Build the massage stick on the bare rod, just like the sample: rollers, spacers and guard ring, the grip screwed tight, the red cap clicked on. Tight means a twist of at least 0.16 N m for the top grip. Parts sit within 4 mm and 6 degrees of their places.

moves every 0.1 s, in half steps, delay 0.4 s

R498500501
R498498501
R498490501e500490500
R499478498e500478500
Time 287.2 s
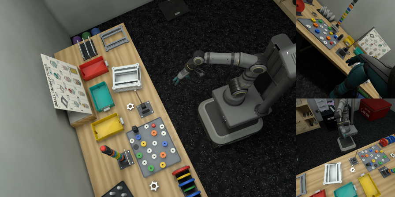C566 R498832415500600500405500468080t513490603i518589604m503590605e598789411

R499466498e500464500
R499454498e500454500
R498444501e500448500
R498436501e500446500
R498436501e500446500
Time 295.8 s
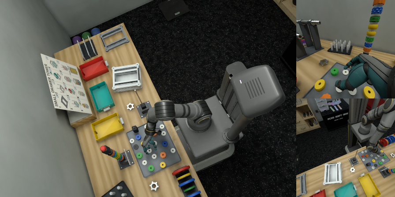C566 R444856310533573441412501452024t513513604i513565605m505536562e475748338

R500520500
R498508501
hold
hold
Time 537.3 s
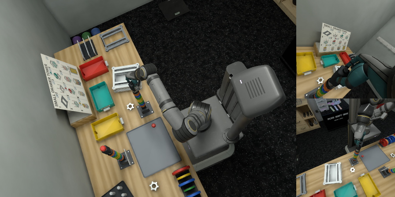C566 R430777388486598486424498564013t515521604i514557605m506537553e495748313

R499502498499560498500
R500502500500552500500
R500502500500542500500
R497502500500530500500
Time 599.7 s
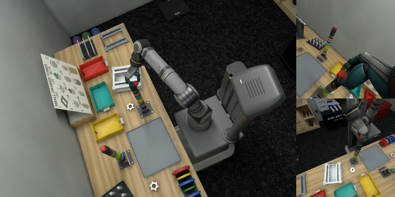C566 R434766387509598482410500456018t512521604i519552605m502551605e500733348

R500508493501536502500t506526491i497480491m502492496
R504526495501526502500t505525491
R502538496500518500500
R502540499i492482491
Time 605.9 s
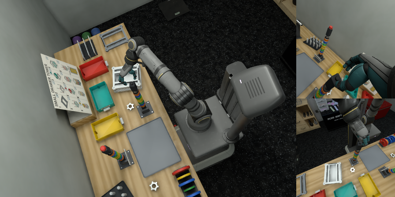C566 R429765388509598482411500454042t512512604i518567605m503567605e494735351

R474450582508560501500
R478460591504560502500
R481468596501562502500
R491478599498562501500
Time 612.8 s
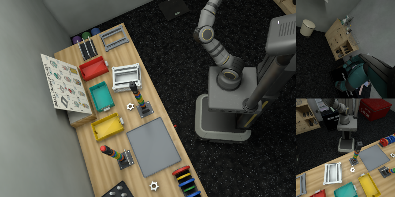C566 R583767519506600494571500570042t512512604i518567605m503567605e528756442

R500562500e496556498
R499558498e497554500
R499552498e499552498
R498552501e500552500
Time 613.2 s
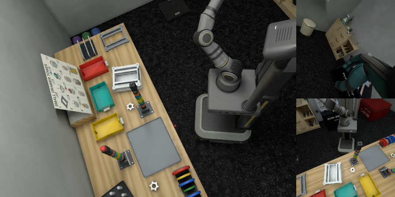C566 R583775519506600494571500570042t512512604i518567605m503567605e527764442

R498552501e500552500
R500550500e501552502
R500550500e500552500
R499548498e500550500
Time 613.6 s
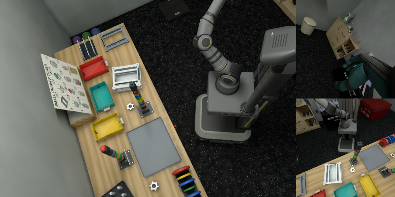C566 R583785519506600494571500570042t512512604i518567605m503567605e527773442

R497548500e500550500
R497548500e502550499
R498552501e500552500
R500552500e500552500
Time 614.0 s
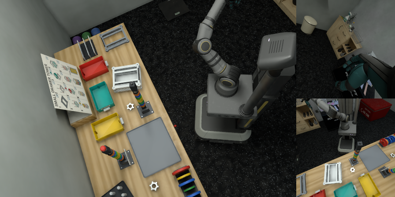C566 R583793519506600494571500570042t512512604i518567605m503567605e527782442

R500552500e500552500
R500550500e500552500
R498550501e500552500
R498550501e500552500
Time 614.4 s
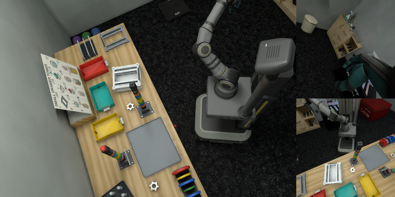C566 R583801519506600494571500570042t512512604i518567605m503567605e527790442

R497550500e500552500
R499552498e500552500
R499552498e500552500
R500552500e500552500
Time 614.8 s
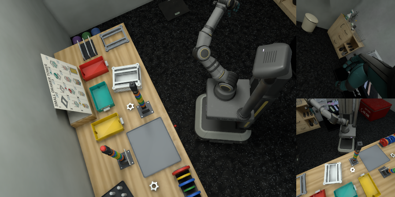C566 R583811519506600494571500570042t512512604i518567605m503567605e527799442

R500550500e500552500
R500550500e501550502
R498548501e501550502
R498550501e500550500
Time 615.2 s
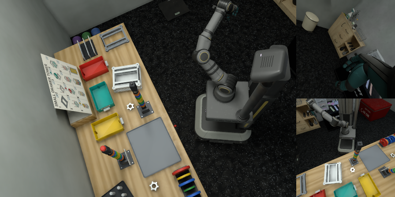C566 R583820519506600494571500570042t512512604i518567605m503567605e527808442

R498550501e500550500
R499548498e500550500
R499548498e500550500
R499550498e500550500
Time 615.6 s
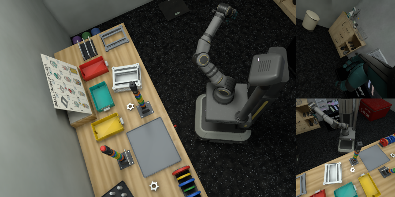C566 R583829519506600494571500570042t512512604i518567605m503567605e527817442

R498552501e500550500
R498550501e500550500
R500548500e501550502
R500548500e500550500
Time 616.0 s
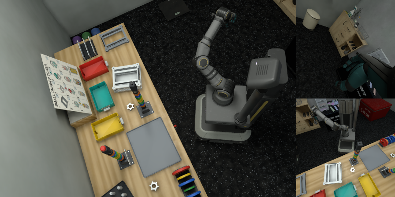C566 R583837519506600494571500570042t512512604i518567605m503567605e527825442

R500548500e500550500
R498550501e500550500
R497548500e502550499
R499550498e502552499
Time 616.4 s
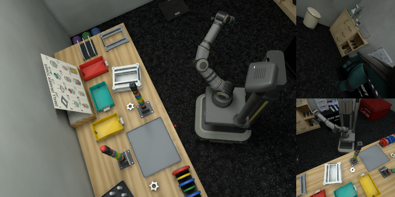C566 R583846519506600494571500570042t512512604i518567605m503567605e527834442

R499546498e503552500
R500542500e504552502
R498536501e505544504
R498528501e504534502
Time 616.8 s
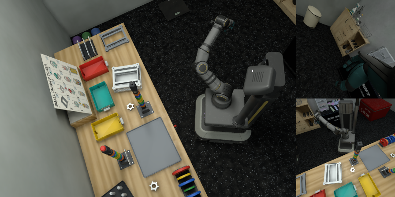C566 R583854519506600494571500570042t512512604i518567605m503567605e527842442

R500520500e500522500
hold
hold
hold
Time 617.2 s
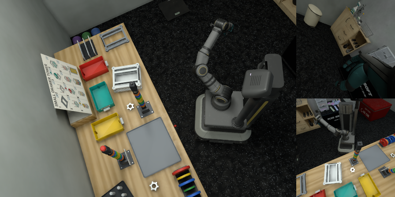C566 R583862519506600494571500570042t512512604i518567605m503567605e528851442

hold
R498502501
R498510501e500510500
R498524501e500526500
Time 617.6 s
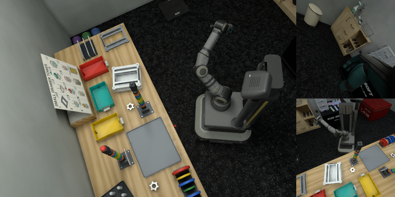C566 R583864519506600494571500570042t512512604i518567605m503567605e528853442

R499542498e500542500
R499556498e499552498
R499564498e496558498
R498564501e496558498
R498560501e497556500
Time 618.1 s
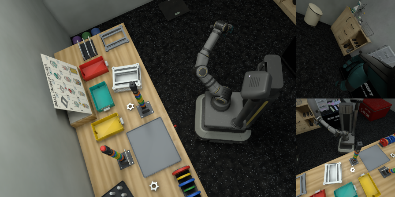C566 R583866519506600494571500570042t512512604i518567605m503567605e528855442

R500556500e500554500
R500556500e500554500
R500554500e500554500
R500550500e500552500
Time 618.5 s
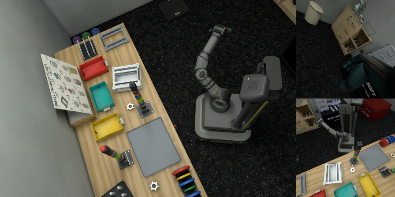C566 R583874519506600494571500570042t512512604i518567605m503567605e527864442

R500548500e500552500
R499548498e500552500
R497550500e500552500
R498544501e503550500
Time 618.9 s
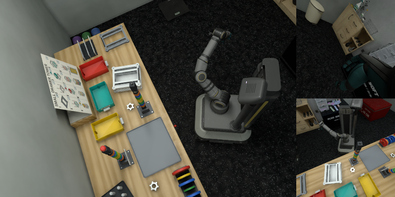C566 R583886519506600494571500570042t512512604i518567605m503567605e527873442

R498532501e507542503
hold
hold
hold
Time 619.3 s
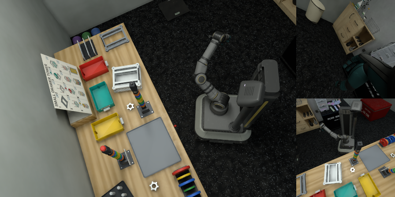C566 R583894519506600494571500570042t512512604i518567605m503567605e527882442

hold
hold
Rt500497501i499504501m500494498
Rt500489501i497512501m500482488
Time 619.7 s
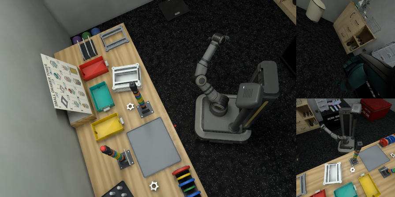C566 R583898519506600494571500570042t512512604i518567605m503567605e528887442

Rt501482500i496518499m501473472
Rt501482498i496517497m502479466
Rt500487498m501488474
Rm501496487
Rm500498494
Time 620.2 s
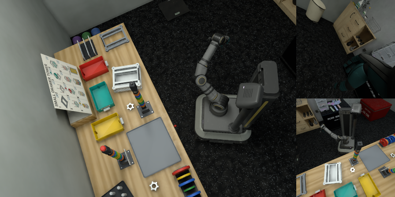C566 R583898519506600494571500570046t512505605i516575607m503553598e528887442

Rm500500496
Rm500501497
hold
Rm500500499
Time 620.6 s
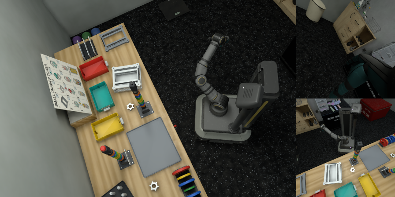C566 R583898519506600494571500570060t512489603i513589604m505536566e528887442

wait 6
R490514500501494502500t500504501i499490502
R480530499502486503500t500510502i499485502
R463554499505474507500t500512501i500484501
R450574498506464508500t500513500i500488500
R434594497508454511500t500510500i500496500e471496430
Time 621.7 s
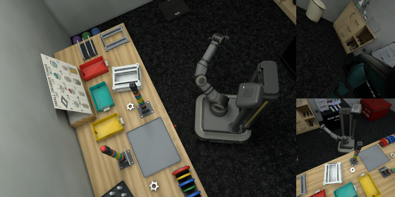C566 R583898519506600494571500570061t512489603i513589604m505537562e528887442

R427606493508448511500t500510500i500495500e480490426
R422612489507444514500t500504500i500494500e495480426
R419614486506442515500t500500499i500498500e514468432
R417614479505442518500t500503500i500499500e533458443
